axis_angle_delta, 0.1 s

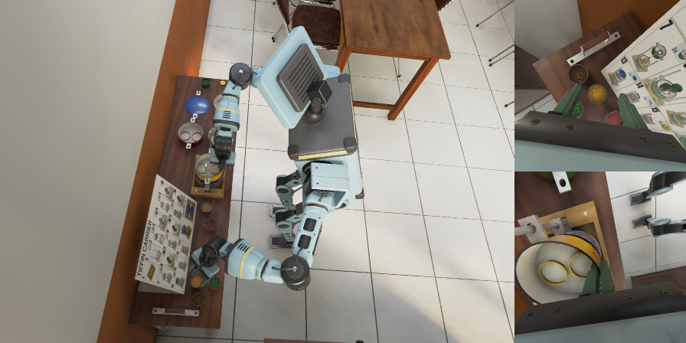R 436 42 105, 0 0 -100, -100 3 0, 4. L 496 549 125, 33 34 -88, 71 -70 -1, 67. Base. Camera 383 841 1586, -7 -47 -88, -99 -4 10

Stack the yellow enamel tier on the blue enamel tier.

right position: 0.0 0.0 -0.5; rotation: -0.14 -0.99 0.08 0.2; gripper: 0.0
left position: 0.0 0.0 0.0
base: 0.0 0.0 0.0
